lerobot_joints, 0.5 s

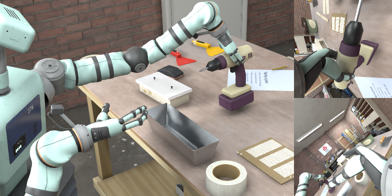R joints 44 39 -5 139 62 -65 133, 449 -69 331, 14 99 8, 99 -15 3, 81, tips 13 -10 103, 18 89 104, 3 90 105. L joints 79 53 3 43 66 -109 -48, 651 551 220, 23 64 -74, -64 67 38, 48, tips 17 -11 104, 18 -71 106, 3 -72 106. Torso joints 230. Camera 777 -922 823, -27 85 -46, 96 26 -7
{"right_j1.pos": 44.4, "right_j2.pos": 39.1, "right_j3.pos": -5.1, "right_j4.pos": 138.5, "right_j5.pos": 62.3, "right_j6.pos": -65.1, "right_j7.pos": 133.5, "right_grip.pos": 100, "right_thumb_x.pos": 12.6, "right_thumb_y.pos": -10.3, "right_thumb_z.pos": 103.3, "right_index_x.pos": 17.8, "right_index_y.pos": 89.0, "right_index_z.pos": 104.3, "right_middle_x.pos": 3.4, "right_middle_y.pos": 89.6, "right_middle_z.pos": 105.3, "left_j1.pos": 79.2, "left_j2.pos": 52.9, "left_j3.pos": 3.5, "left_j4.pos": 43.0, "left_j5.pos": 66.4, "left_j6.pos": -109.0, "left_j7.pos": -48.3, "left_grip.pos": 60, "left_thumb_x.pos": 17.0, "left_thumb_y.pos": -11.2, "left_thumb_z.pos": 104.4, "left_index_x.pos": 18.2, "left_index_y.pos": -71.4, "left_index_z.pos": 105.8, "left_middle_x.pos": 3.1, "left_middle_y.pos": -72.3, "left_middle_z.pos": 105.5, "t1.pos": 230.0}

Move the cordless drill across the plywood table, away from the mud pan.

{"right_j1.pos": 44.1, "right_j2.pos": 39.2, "right_j3.pos": -4.8, "right_j4.pos": 138.7, "right_j5.pos": 62.4, "right_j6.pos": -64.9, "right_j7.pos": 133.3, "right_grip.pos": 100, "right_thumb_x.pos": 12.6, "right_thumb_y.pos": -10.3, "right_thumb_z.pos": 103.3, "right_index_x.pos": 17.8, "right_index_y.pos": 89.0, "right_index_z.pos": 104.3, "right_middle_x.pos": 3.4, "right_middle_y.pos": 89.6, "right_middle_z.pos": 105.3, "left_j1.pos": 75.9, "left_j2.pos": 58.1, "left_j3.pos": 11.9, "left_j4.pos": 42.1, "left_j5.pos": 81.1, "left_j6.pos": -118.4, "left_j7.pos": -67.8, "left_grip.pos": 41, "left_thumb_x.pos": 16.3, "left_thumb_y.pos": -50.1, "left_thumb_z.pos": 91.0, "left_index_x.pos": 16.9, "left_index_y.pos": -42.5, "left_index_z.pos": 99.5, "left_middle_x.pos": 3.5, "left_middle_y.pos": -55.3, "left_middle_z.pos": 102.1, "t1.pos": 230.4}
